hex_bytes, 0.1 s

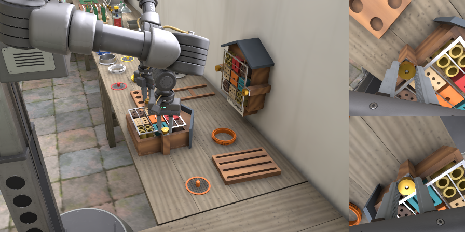R -34 671 960, 0 100 0, -100 0 9, 26. L -112 671 1179, 0 100 0, 77 0 -64, 27. Base. Camera 1585, 0 54 84, 100 0 0

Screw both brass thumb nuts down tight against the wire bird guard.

8008008008008008009D88008008008008008009F3800800800
